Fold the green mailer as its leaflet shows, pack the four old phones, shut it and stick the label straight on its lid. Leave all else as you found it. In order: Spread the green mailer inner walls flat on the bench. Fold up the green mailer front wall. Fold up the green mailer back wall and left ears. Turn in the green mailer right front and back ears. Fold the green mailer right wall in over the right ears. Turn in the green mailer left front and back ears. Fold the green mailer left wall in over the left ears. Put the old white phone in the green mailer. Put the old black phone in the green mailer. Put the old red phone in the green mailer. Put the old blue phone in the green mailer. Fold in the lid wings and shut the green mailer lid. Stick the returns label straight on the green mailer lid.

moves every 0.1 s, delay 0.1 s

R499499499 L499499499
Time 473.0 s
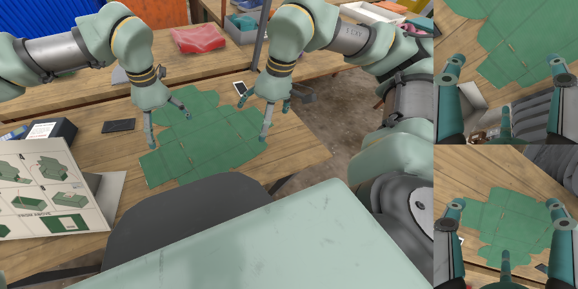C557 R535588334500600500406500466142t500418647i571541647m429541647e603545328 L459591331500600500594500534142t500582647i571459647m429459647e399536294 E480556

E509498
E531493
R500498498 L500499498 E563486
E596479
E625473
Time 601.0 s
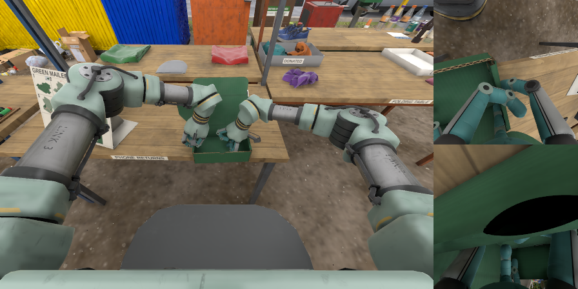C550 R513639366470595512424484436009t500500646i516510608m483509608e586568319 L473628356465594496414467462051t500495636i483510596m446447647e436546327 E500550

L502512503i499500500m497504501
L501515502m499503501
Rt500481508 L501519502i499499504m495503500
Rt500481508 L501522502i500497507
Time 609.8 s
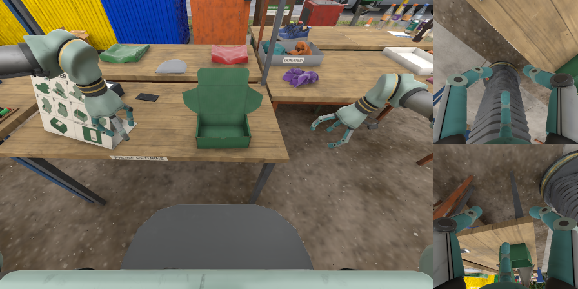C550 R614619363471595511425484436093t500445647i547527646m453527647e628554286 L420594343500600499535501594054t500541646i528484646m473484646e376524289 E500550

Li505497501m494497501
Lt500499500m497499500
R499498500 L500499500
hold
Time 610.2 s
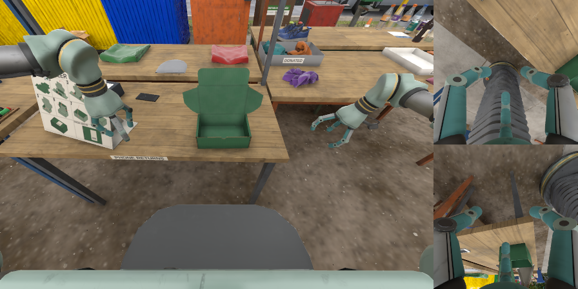C550 R614619364471595511425484436093t500445647i547527646m453527647e628554287 L420594344500600499535501594059t500538647i532481647m468481647e376524289 E500550

hold
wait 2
B503499504
B510498513
B520496525
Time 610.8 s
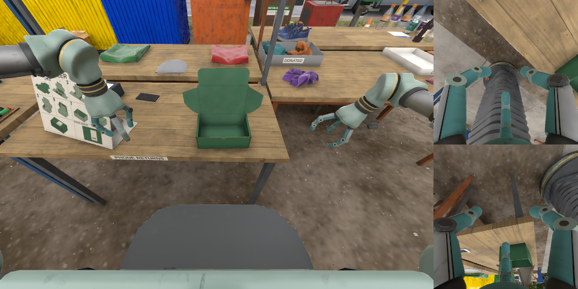C550 R614619364471595511425485436093t500445647i547527646m453527647e628553287 L420594344500600499535501594059t500538647i532481647m467481646e377524290 E500550

B529494537
B538493548
B545493556
B550492562
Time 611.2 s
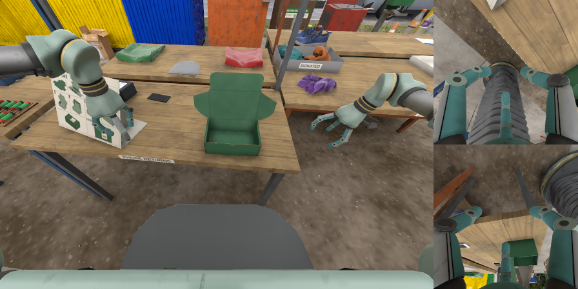C550 R614619365471595511425484436093t500445647i547527646m453527647e627554289 L420594345500600499534501594059t500538647i532481647m467481646e377525291 E500550

B552491566
B553491568
B553492567
B550492564
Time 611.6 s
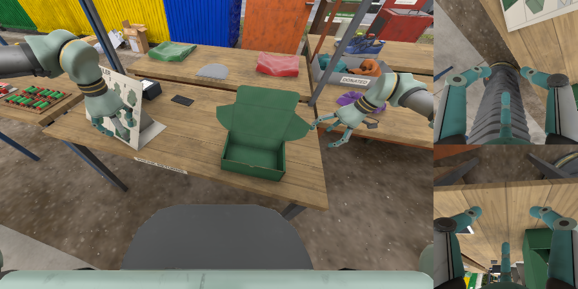C550 R614619364471595511425484436093t500445647i547527646m453527647e627553287 L420594344500600499535501594059t500538647i532481647m467481646e376524289 E500550

L498499499 B546493559
B540493552
B533494542
B524495531
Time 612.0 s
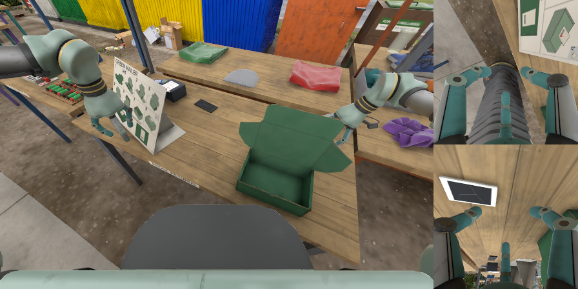C550 R614619363471595511425484436093t500445647i547527646m453527647e628553286 L420594343500600499535501594059t500538647i532481647m467481646e376524288 E500550

B514498518
B505499507
hold
hold
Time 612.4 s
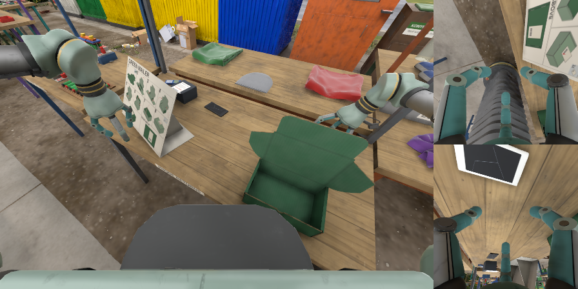C551 R614619363471595511425484436093t500445647i547527646m453527647e628553285 L420594343500600499535501594059t500538647i532481647m467481646e376524287 E500550

hold
hold
hold
hold
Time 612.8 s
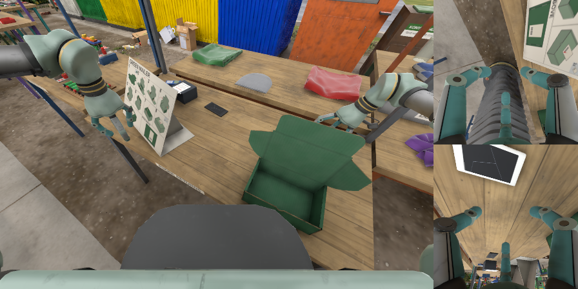C550 R614619364471595511425484436093t500445647i547527646m453527647e628553287 L420594344500600499534501594059t500538647i532481647m467481646e377524290 E500550

hold
hold
hold
hold
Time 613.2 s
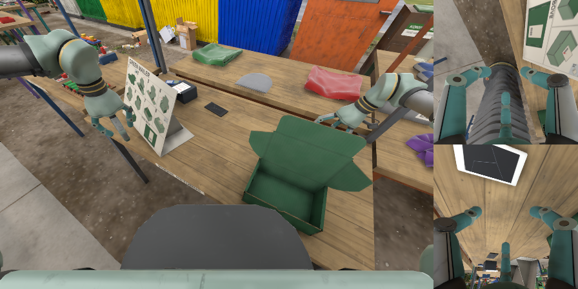C550 R614619364471595511425484436093t500445647i547527646m453527647e628553287 L420594344500600499535501594059t500538647i532481647m467481646e377524289 E500550

hold
R504498498501485496500
R507498496503470492500
R507497497504459490500
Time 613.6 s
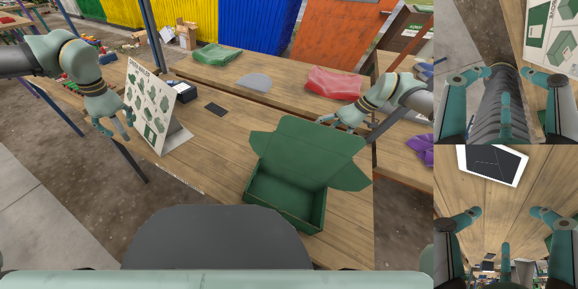C550 R615619363472596509431487429093t500445647i547527646m453527647e627553287 L420594344500600499535501594059t500538647i532481647m467481646e377524289 E500550

R504498497503456489500
R503498498503456489500
R504498497503456489500
R510498495504456489500
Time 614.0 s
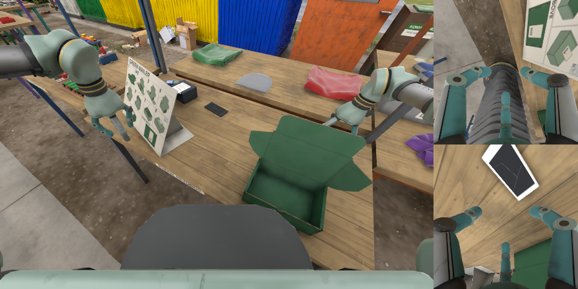C550 R618619362484599500482497402093t500445647i547527646m453527647e624550292 L420594344500600499535501594059t500538647i532481647m467481646e377524289 E500550

R517498492504456489500
R530501488503459490500
R538504486503465491500
R531505488502477494500
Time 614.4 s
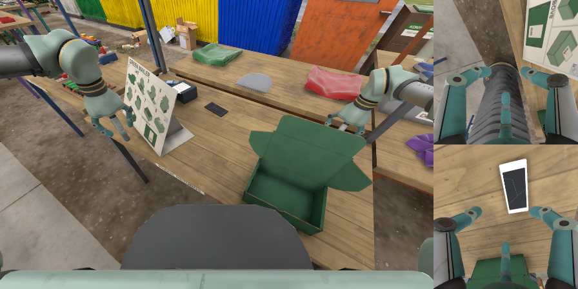C550 R625619360496600499528500404093t500445647i547527646m453527647e625548291 L420594344500600499535501594059t500538647i532481647m467481646e377524289 E500550

R516502493
hold
hold
hold
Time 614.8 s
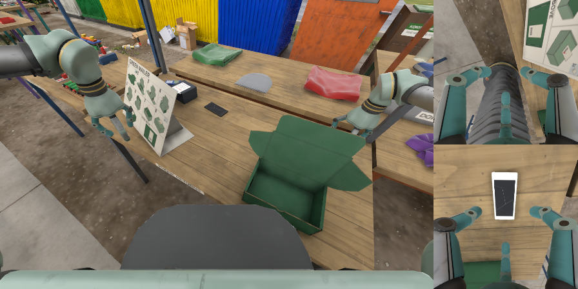C550 R631621358500600500541501409093t500445647i547527646m453527647e627548288 L420594344500600499535501594059t500538647i532481647m467481646e376524289 E500550

R497519503
R497538505500501499500
R497549505
R498543503
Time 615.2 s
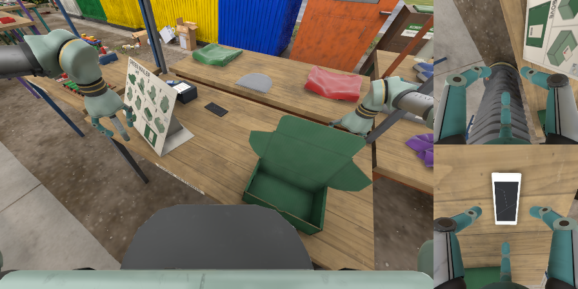C550 R631629359500600500541500409093t500445647i547527646m453527647e626552290 L420594344500600499535501594059t500538647i532481647m467481646e377524289 E500550

R498531501500500500500
R499519499
R499509498
hold
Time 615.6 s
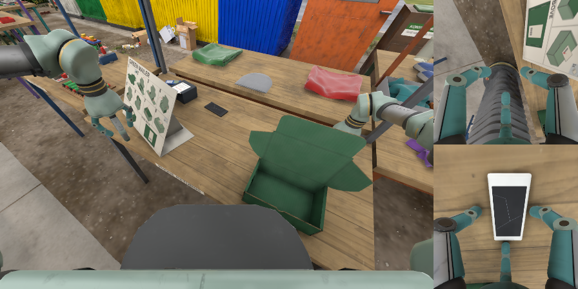C550 R630640360500600499541500409093t500445647i547527646m453527646e623559293 L420594344500600499535501594059t500538647i532481647m467481646e377524289 E500550

R500502498
hold
hold
Rt500508500i492496501m508495501
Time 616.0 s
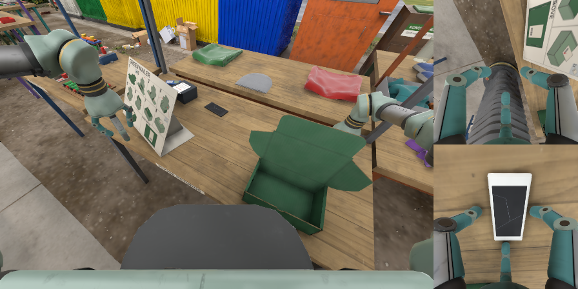C550 R631640360500600499541499409093t500446647i548527646m453527646e623559294 L420594344500600499535501594059t500538647i532481647m467481646e377524290 E500550

Rt500511500i489494501m511494501
Rt500512500i489494500m511494500
Rt500512500i490494500m510494500
Rt500506500i490494500m510494500
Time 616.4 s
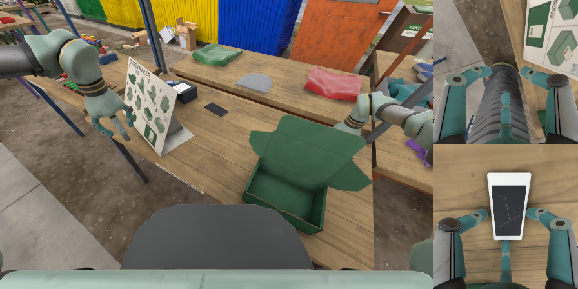C550 R631640360500600499541499409075t500457647i541523647m459524647e623559294 L420594344500600499535501594059t500538647i532481647m467481646e377524290 E500550

Rt500505500i501501500m499500500
Rt500505499i495497499m505497499
Rt500515496i482490496m518490496
Rt500524492i471482490m530483490
Rt500525491i467480487m532481488
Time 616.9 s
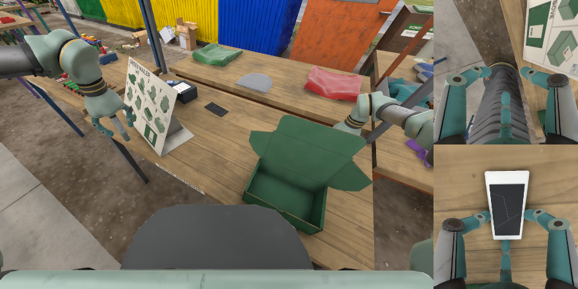C550 R631640360500600500541500409066t500463646i537522646m463521646e623559293 L420594344500600499535501594059t500538647i532481647m467481646e377524290 E500550

hold
Rm529483488
Ri468481487m526486489
Rm523487491
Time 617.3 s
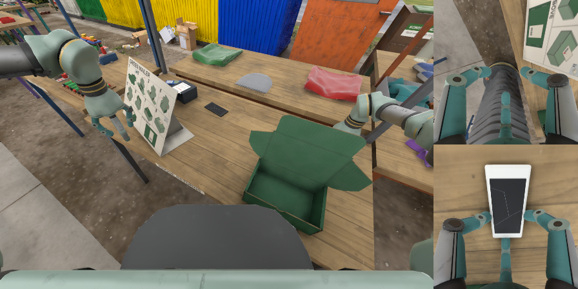C550 R631640360501600500541500409060t500464646i537522646m469518645e623559293 L420594344500600499535501594059t500538647i532481647m467481646e377524290 E500550

Ri469480488
hold
Ri470479488
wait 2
Ri470478488m523488491
R499500498
R499496498
R499493498i471477488
R500488498i469476486
R500482498
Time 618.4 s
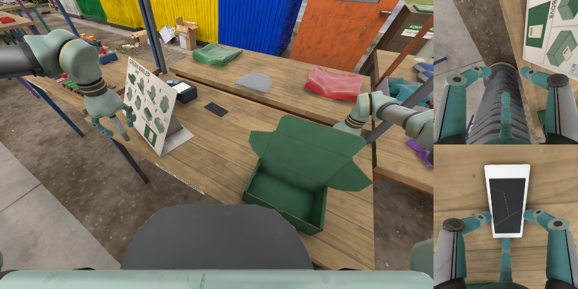C550 R630639360500600500541499409060t500464646i537521646m470518645e623559293 L420594344500600499535501594059t500538647i532481647m467481646e377524289 E500550

R500476498
R495469499
R489463500500502500500
R478464502500506500500
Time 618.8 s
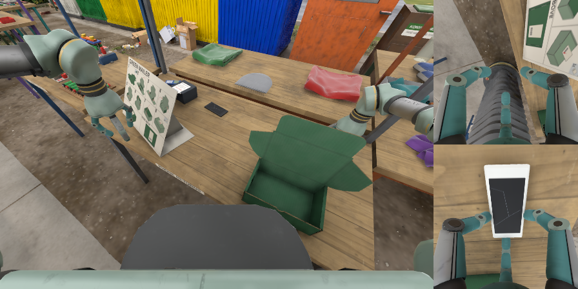C550 R630631360500600500541500409060t500464646i537521646m470518645e624555292 L420594344500600499535501594059t500538647i532481647m467481646e376524289 E500550

R467470504500512500500t501524491i469476485m522489491
R467481504500513500500
R479489503500509500500t501524491i470476486m521489492
R492496500
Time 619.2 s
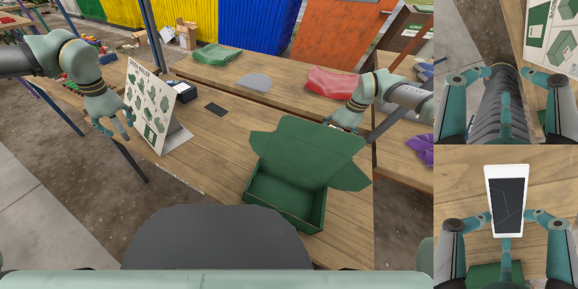C550 R620622362500600500529500404060t500464646i537521646m470519645e624549292 L420594344500600499535501594059t500538647i532481647m467481646e377524289 E500550

hold
hold
Rt501525491m519489493
hold
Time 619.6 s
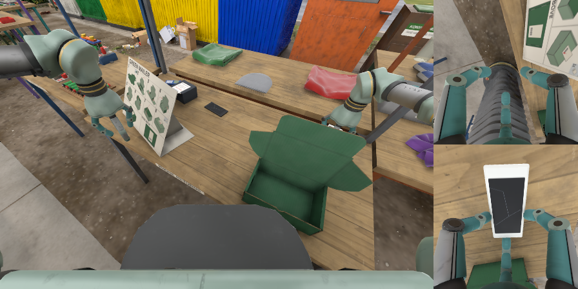C550 R619622362500600499527499404060t500464646i537521646m470519645e623549292 L420594344500600499535501594059t500538647i532481647m467481646e376524289 E500550

L499488499
L499470499
L500452499
L500444498
Rt501524491m518489493 L501443498
